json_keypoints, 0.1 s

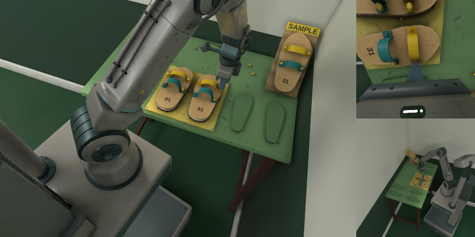R 516 -115 56, 1 0 -100, 98 22 1, 0. Base. Camera -94 -294 700, 50 29 -82, 55 -84 3
{"arm": {"points": [515.1, -115.3, 176.1, 506.4, -117.6, 56.1, 525.9, -113.2, 56.2]}, "base": [0.0, 0.0, 0.000]}

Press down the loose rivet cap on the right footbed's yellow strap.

{"arm": {"points": [516.7, -116.2, 175.1, 507.0, -118.4, 55.1, 526.5, -114.1, 55.1]}, "base": [0.1, 0.0, 0.000]}
